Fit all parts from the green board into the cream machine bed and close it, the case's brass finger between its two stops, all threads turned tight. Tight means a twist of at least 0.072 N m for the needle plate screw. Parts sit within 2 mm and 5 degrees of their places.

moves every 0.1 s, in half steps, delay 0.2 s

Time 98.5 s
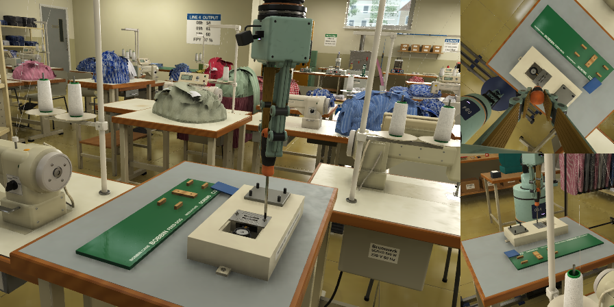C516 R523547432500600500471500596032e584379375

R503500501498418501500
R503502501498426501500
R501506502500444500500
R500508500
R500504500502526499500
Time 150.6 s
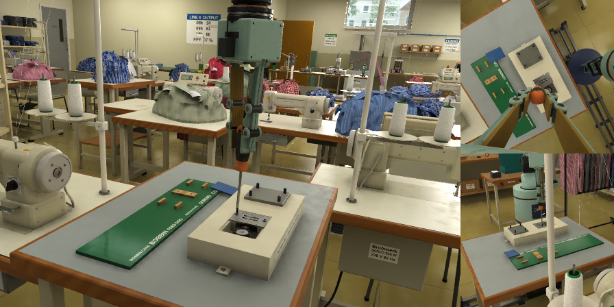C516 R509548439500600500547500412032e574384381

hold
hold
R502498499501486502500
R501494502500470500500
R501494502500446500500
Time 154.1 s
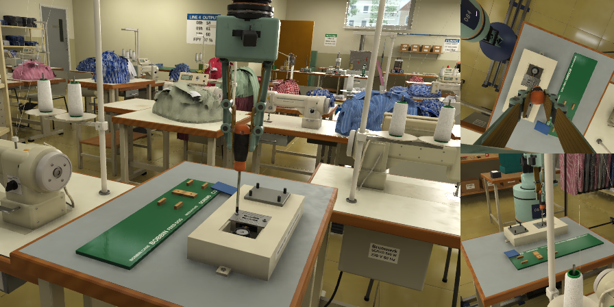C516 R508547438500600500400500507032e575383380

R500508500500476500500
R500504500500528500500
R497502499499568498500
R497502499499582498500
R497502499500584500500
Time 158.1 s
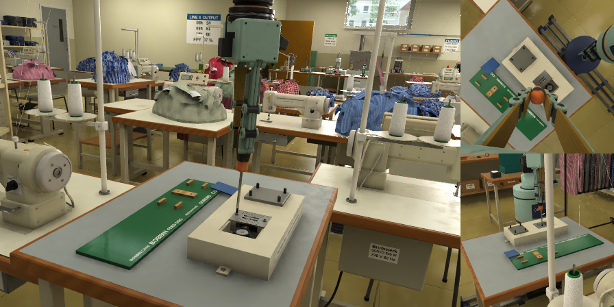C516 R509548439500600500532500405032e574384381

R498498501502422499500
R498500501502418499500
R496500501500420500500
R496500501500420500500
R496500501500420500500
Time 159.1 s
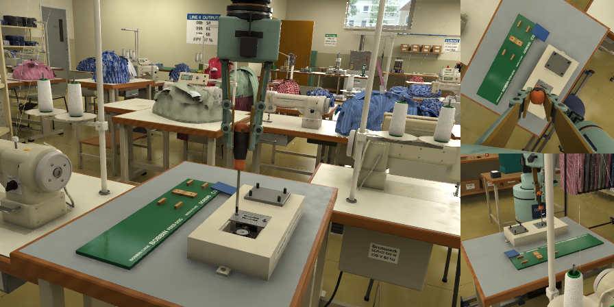C516 R508547440500600500599500510032e574384381

R499498496500420500500
R499500496500420500500
R499500498500420500500
R499500498500420500500
R499500498500418500500
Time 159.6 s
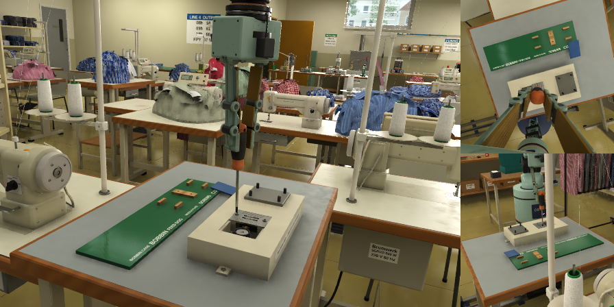C516 R507547439500600500565500576032e574384381

R501500497500418500500
R501500497500420500500
R501498497500420500500
R501498497500420500500
R501500497500420500500
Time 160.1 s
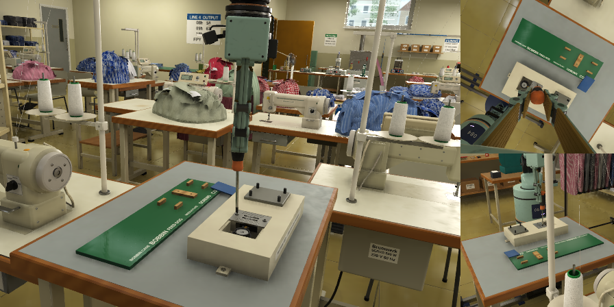C516 R507547438500600500494500600032e574384381

R503500497500418500500
R503500497502418499500
R504500499500420500500
R502500499500420500500
R503500501500418500500
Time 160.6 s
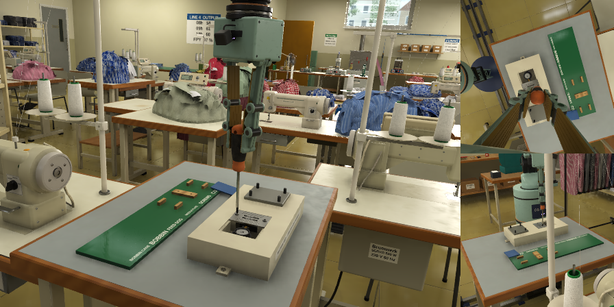C516 R508547438500600500427500568032e574383380

R504498499500420500500
R504500501500420500500
R503500501500420500500
R501504502500434500500
R501506502500454500500
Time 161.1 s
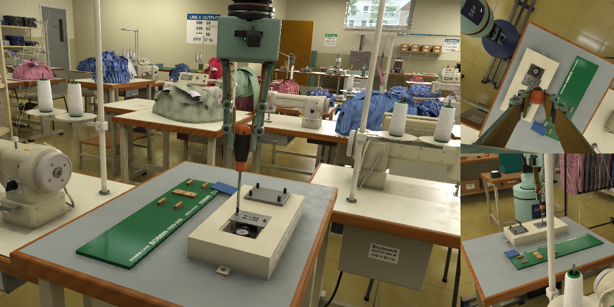C516 R509547438500600500400500499032e575383380

R500506500500502500500
R499502498500552500500
R499502498500578500500
R497502499499582498500
R497502499499582498500
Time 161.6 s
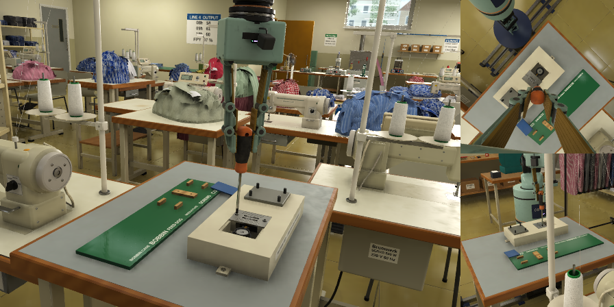C516 R509548438499600500401499483032e575383380

R497502499499582498500
R498502501500582500500
R498502501498584501500
R499502503498584501500
R498502501498582501500
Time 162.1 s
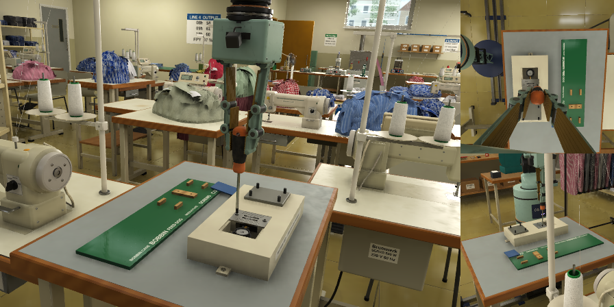C516 R508548438500600501418499557032e574383380

R498502501500582500500
R496502501500582500500
R497502503498582501500
R499502504498582501500
R499502504499582503500
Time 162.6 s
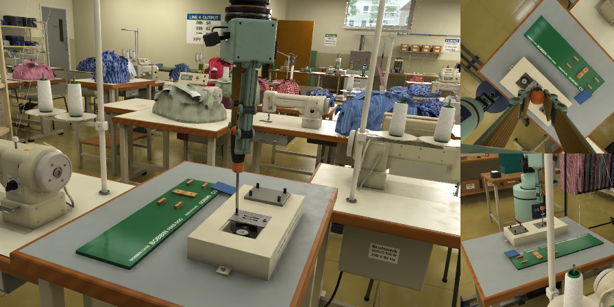C516 R507548438500600501482499598032e573384380

R501502502501582502500
R499502504500584500500
R499502504500582500500
R499502504500582500500
R503502501501582502500
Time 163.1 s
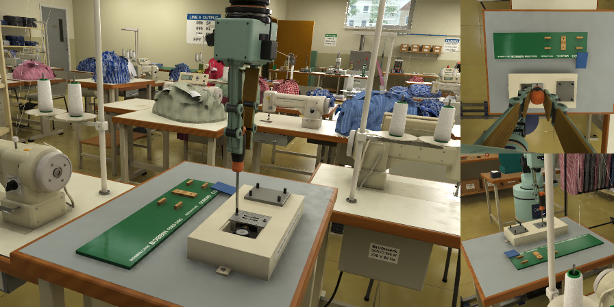C516 R507548439500600500556500583032e573384381

R503502501501582502500
R503502501500582500500
R501502502500582500500
R501502502500584500500
R503502501500582500500
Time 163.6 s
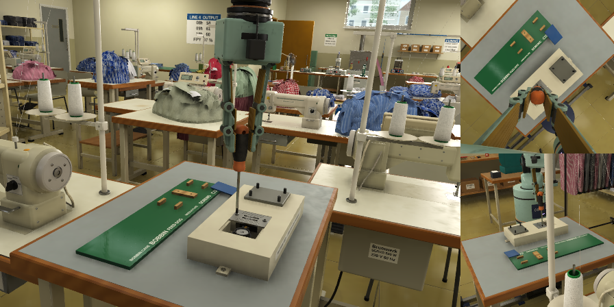C516 R508548439500600500598500521032e574384381

R503502501500582500500
R503502501500582500500
R502502499500584500500
R502502499500584500500
R502502499500582500500
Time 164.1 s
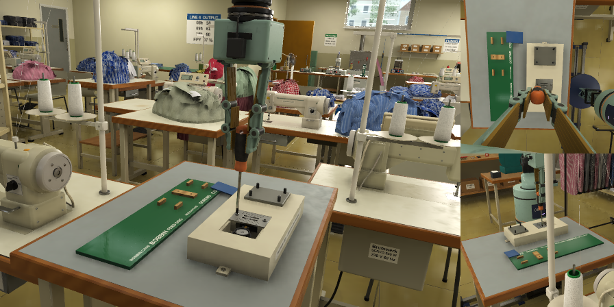C516 R509548440500600500584500446032e574384382

R502502499500576500500
R502502499500548500500
R500502500
hold
hold
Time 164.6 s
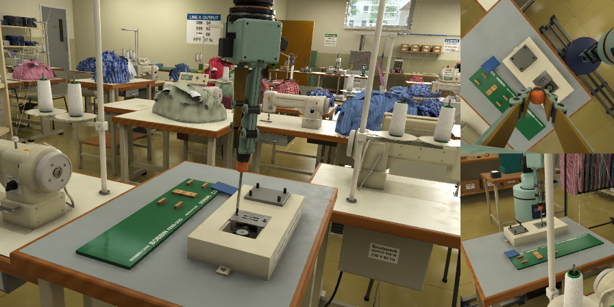C516 R509548439500600500532500405032e574384381

R499498503502486499500
R499494503502468499500
R499494503500446500500
R498496501500428500500
R498498501500418500500
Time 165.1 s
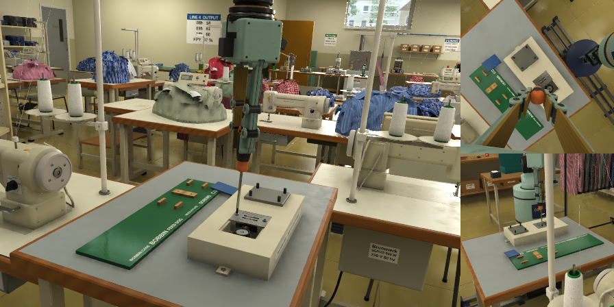C516 R509548439500600500541500409032e574384381

R496500501502418499500
R496500501500418500500
R496500499500418500500
R497500499500418500500
R497500499500416500500
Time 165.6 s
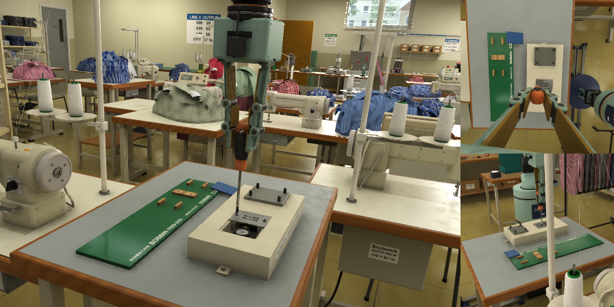C516 R508547440500600500592500460032e574384381

R497498499500416500500
R497498499500418500500
R497500499500418500500
R497500497500416500500
R497500497500416500500
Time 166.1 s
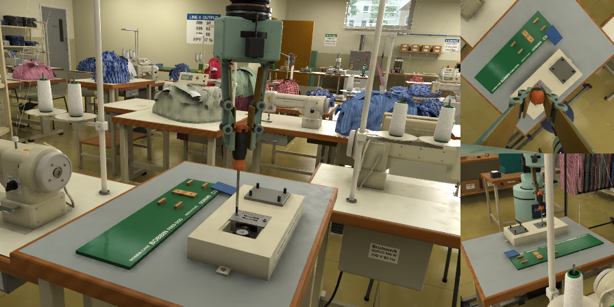C516 R508547439500600500593500536032e574384381

R499498496500418500500
R501500497500418500500
R501500497500418500500
R501500497500418500500
R501500497500418500500
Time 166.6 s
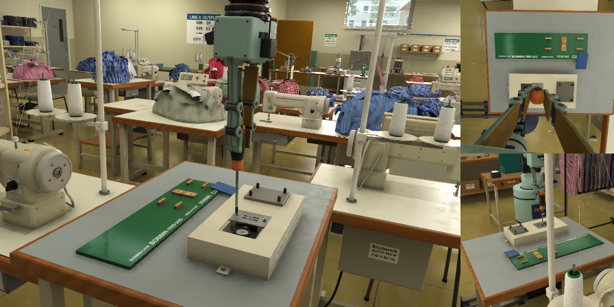C516 R507547439500600500541500591032e574384381

R501500497500420500500
R499504498500438500500
R499508498500466500500
R500506500500516500500
R501502502500560500500
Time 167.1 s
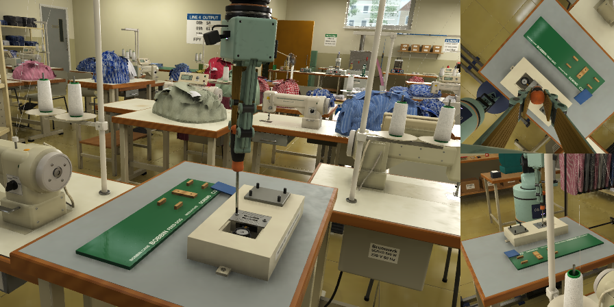C516 R507547438500600500471500596032e574384381

R499502503500580500500
R499502503499582498500
R499502503500582500500
R501502504498582501500
R501502504498582501500
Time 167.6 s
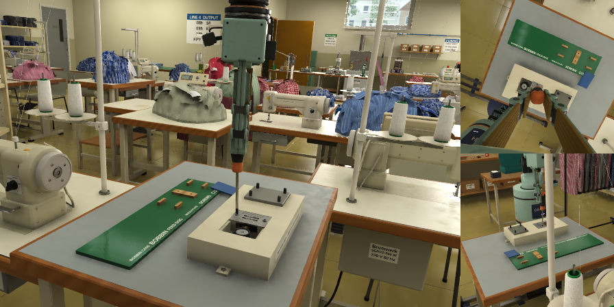C516 R507548438500600500518499598032e573384381

R501502504498582501500
R501502502500582500500
R501502502500580500500
R501502502500580500500
R501502502500582500500
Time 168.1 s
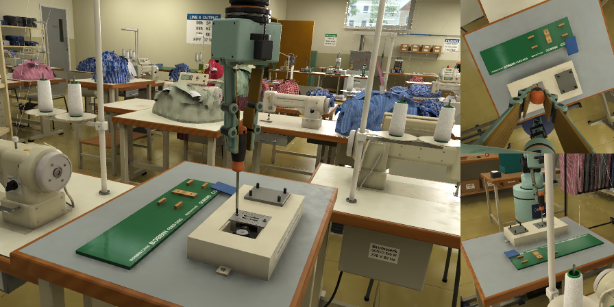C516 R508548439500600500581500559032e573384382

R503502501500582500500
R503502501500582500500
R503502501500582500500
R504502499503582501500
R504502499502582499500
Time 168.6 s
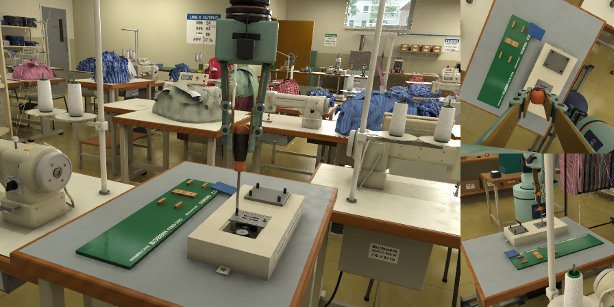C516 R508548440500600499599499486032e573384382

R502502499500582500500
R502502499500580500500
R502502499500580500500
R501502497501572502500
R500502500500544500500
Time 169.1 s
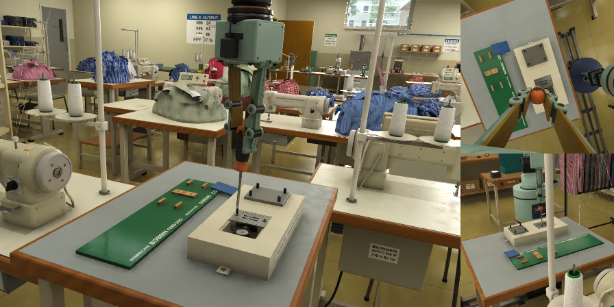C516 R509548440500600500562499421032e574384382

hold
hold
R500502500502506499500
R502502499502530499500
R501502497502554499500
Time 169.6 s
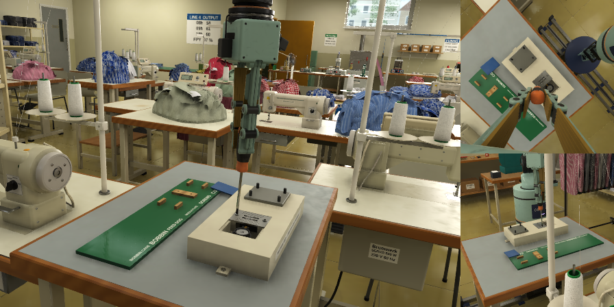C516 R509548439500600499532499405032e574384382

R501502497502566499500
R501502497502570499500
R501502497500572500500
R502502499500566500500
R500502500499542498500
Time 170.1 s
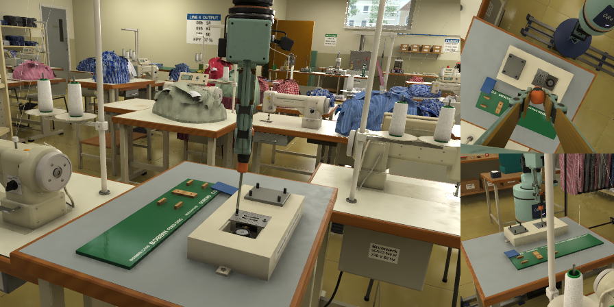C516 R509548439500600500485500401032e574384381

hold
hold
R502502499502502499500
hold
hold
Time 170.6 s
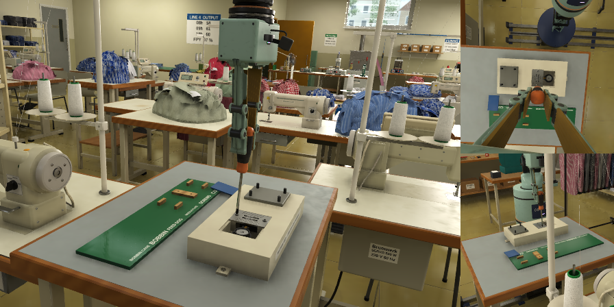C516 R509548439500600499456500410032e574384381

R500500500499494498500
R501496502499486498500
R500486500502488499500
R501472504499494498500
R506462517489494500500
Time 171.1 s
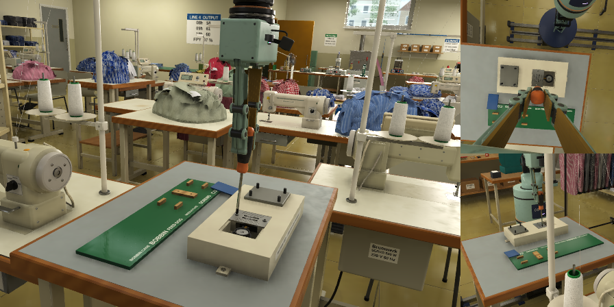C516 R509548439500600499460499408032e574384381

R513464536477492500500
R518486551464488506500
R521510558457486511500
R524526562454486520500
R524532555456488530500
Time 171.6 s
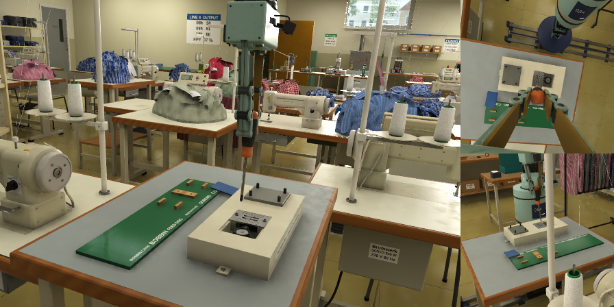C516 R512540444500599486467487406032e576385388

R526538550459492540500
R525542548464494549500
R527546548471498557500
R532548548482504564500
R532548550492512567500
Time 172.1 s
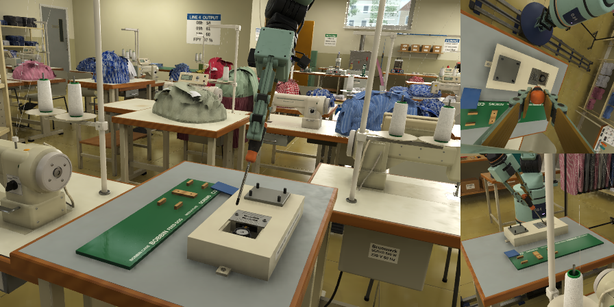C516 R518549459478583450488446417032e580402422

R536548553502518565500
R538550559511520562500
R539550563518524557500
R539550569524526551500
R540550573528530543500
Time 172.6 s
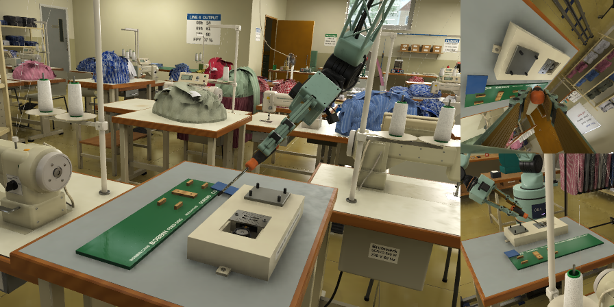C516 R526562472433554449515443419032e599419449

R542552578532532537500
R542552583534532530500
R543552585535532526500
R541552587533532520500
R541554585531532517500
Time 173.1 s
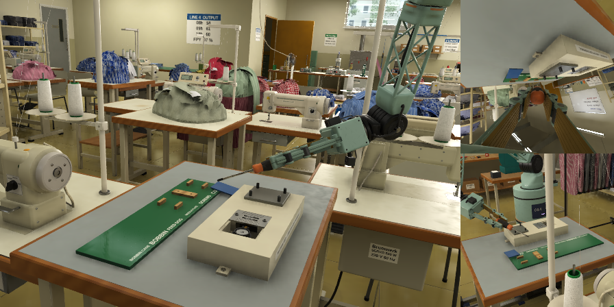C516 R536575491407531480510471405032e618438467

R536554578529530509500
R529550564524526507500
R518544540514518504500
R510536522507510502500
R503524508
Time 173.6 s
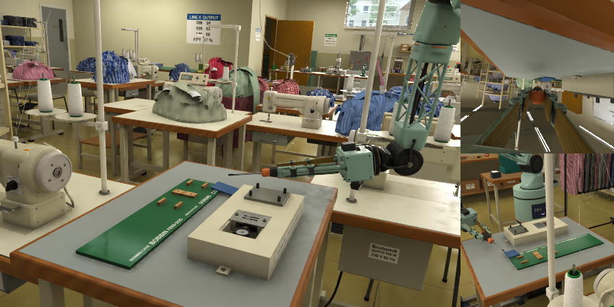C516 R546588512402519510490497401032e628457479

R501510504501502497500
hold
R500500500
hold
hold
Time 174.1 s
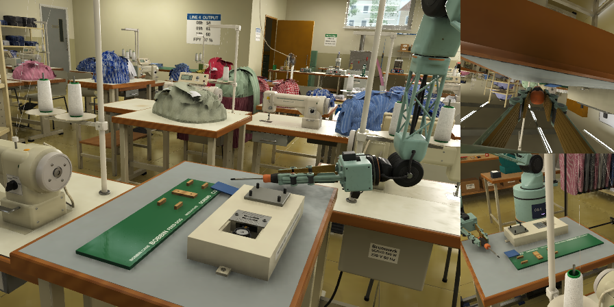C516 R547594515403519515485500401032e629462481

R502504499
R502510499
R500516500501500502500
R500520500
R500518500
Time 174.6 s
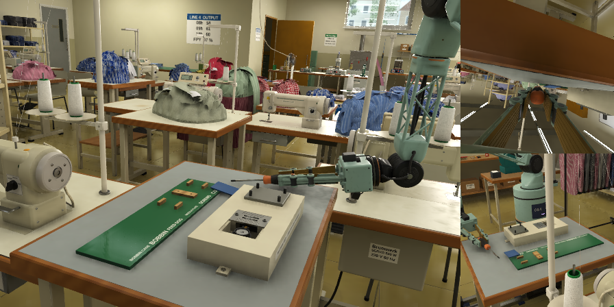C516 R547595515403519515485500401032e629463481

R500514500
hold
R500504500
hold
hold
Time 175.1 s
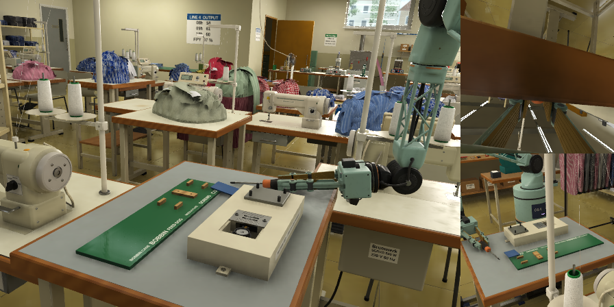C516 R547599515403517514485500401032e629468483

R500502500499500498533
hold
hold
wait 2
R500500500
R500492500
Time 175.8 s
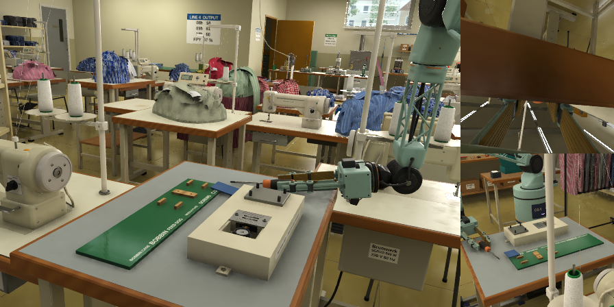C516 R547599515403518515485500401060e629467483

R500480500
R496462499507496495500
R487448498521490488500
R477448495537480479500
R468460492551472471500
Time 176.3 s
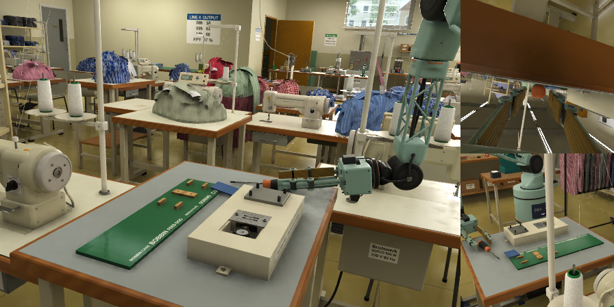C516 R547595515403519514486502401065e629463481

R464472494559466469500
R461480492561464468500
R461484492561462468500
R461486491561462470500
R461490492560460472500
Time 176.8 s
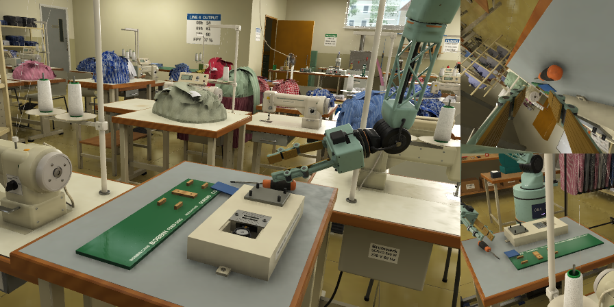C516 R538585513407537503516547413065e619443470

R463490492558458473500
R461492491558456473500
R460492489559456475500
R461494491559456475500
R463496490557454476500
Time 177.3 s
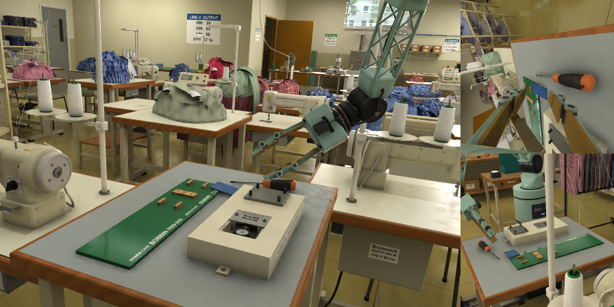C516 R528583511419559496556575464065e606429459

R462496488555454476500
R460500489555452474500
R459500487555452474500
R460502489553452475500
R462504488551450476500
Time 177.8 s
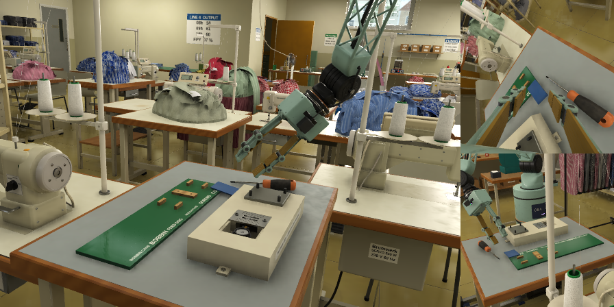C516 R518582508434575500571563532065e593419447

R461508486551450476500
R462514488549452476500
R466518489543458478500
R473524490533468484500
R481528494521480488500
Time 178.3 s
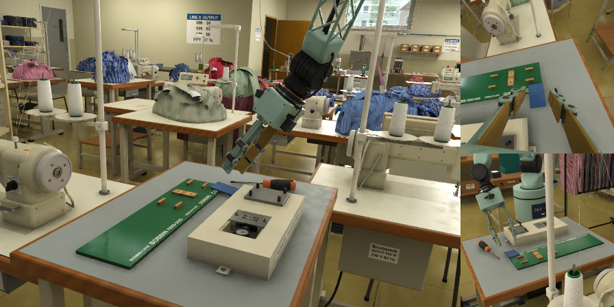C516 R507583505448585511551521583065e579414436

R489526498513490493500
R494516500
R500506500
hold
R500502500
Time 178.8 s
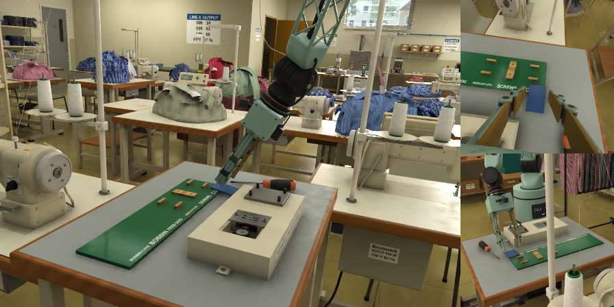C516 R502590503454587517536500593065e572416434

hold
hold
R500504500
R498510501
R496518501
R496522501500498500500
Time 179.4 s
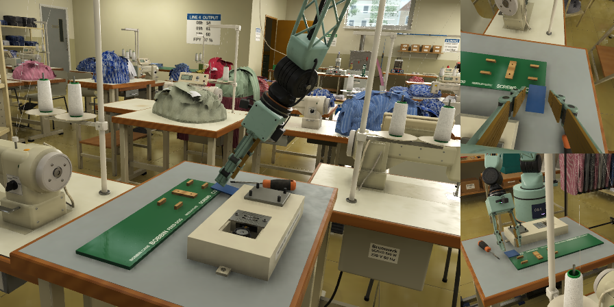C516 R503590503454587518537501593065e572416435

R498520501
R498514501
R498506501
R500504500
hold
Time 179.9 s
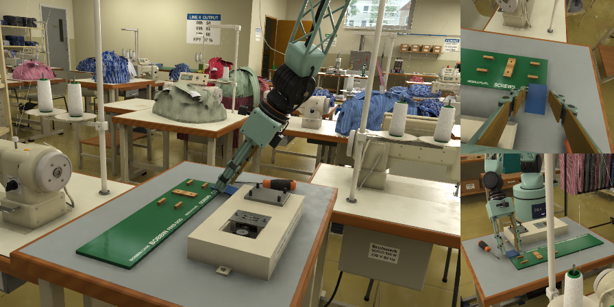C516 R502595504454587517536501593065e570419437

R500500500
hold
hold
R500500500500500500460
R500500500500500500460
R500500500500500500460
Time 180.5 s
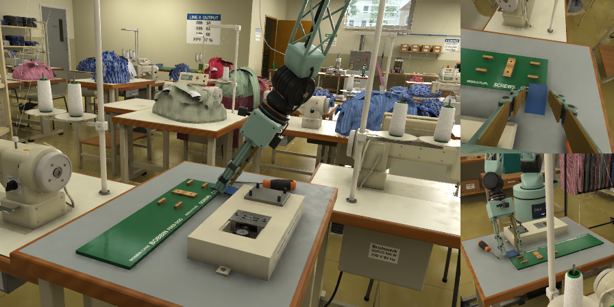C516 R502595504454587517536501593065e570419438

R500500500500500500460
R500500500500500500490
R500500500500500500490
R500500500500500500490
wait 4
R502488499
R502472499
R504444494
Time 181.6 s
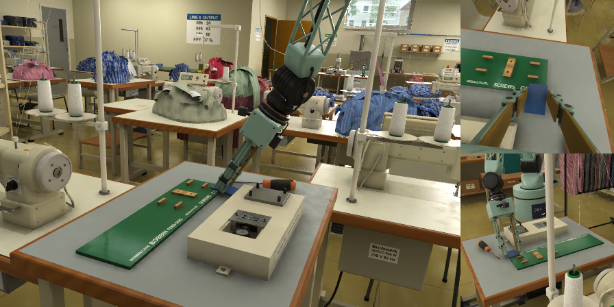C516 R502595504454587517536501593055e570419438

R507426485
R510418456497500499500
R510424431
R509440410497500497500
R511456399
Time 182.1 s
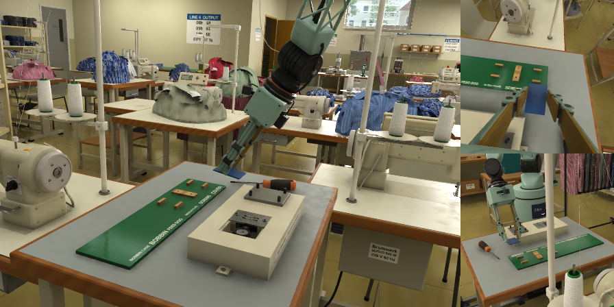C516 R503578498453587518536501593055e575409428

R508472391496498495500
R511480386494498496500
R508488385494498494500
R508496385494498494500
R508502383495498491500
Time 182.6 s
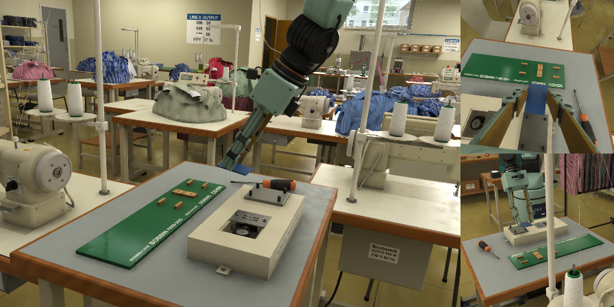C516 R506567471456588518537500593055e579393407

R508506383495498491500
R509514380493498492500
R508522385493498492500
R507532400493498492500
R507542417495498491500
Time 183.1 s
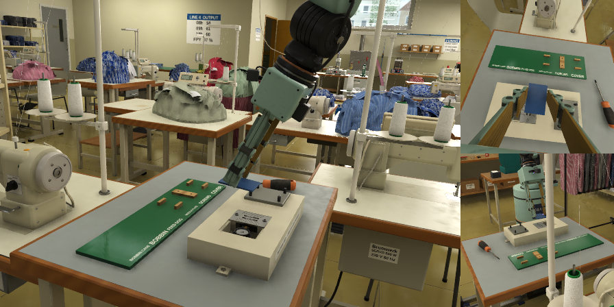C516 R509567441462591516537499593055e578385389

R504546439495498493500
R502546459
R504546475
R502540489
R502532493
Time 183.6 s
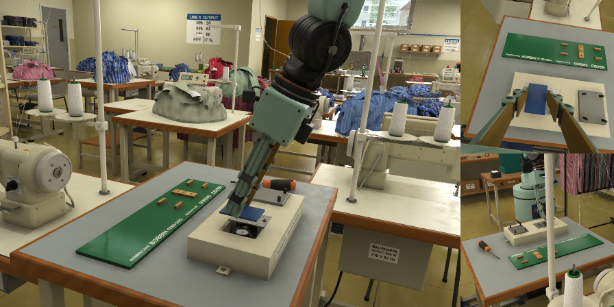C516 R510577424467593514537499593055e570387385

R501518497
R500508500499500498500
hold
hold
hold
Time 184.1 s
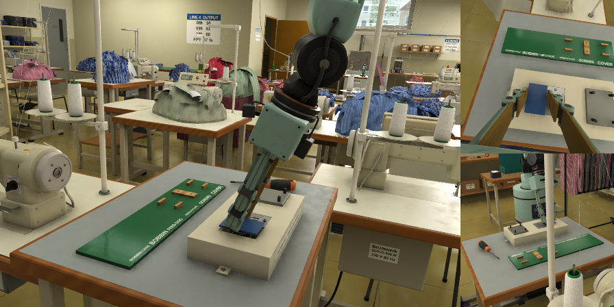C516 R510583423467593513536500593055e564391389

R502502499499500503500
R502506499
R500510500499498503500
R500510500
R501506502
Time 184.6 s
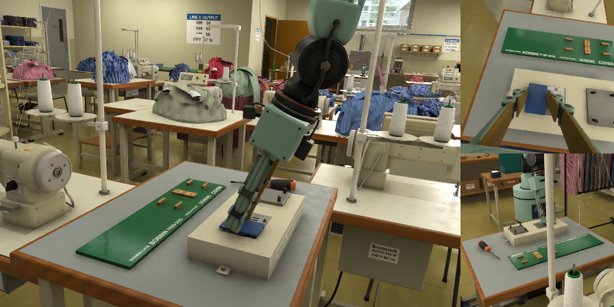C516 R510583423466593512536501593055e564391390

R502502499
hold
hold
R500502500499500498513
hold
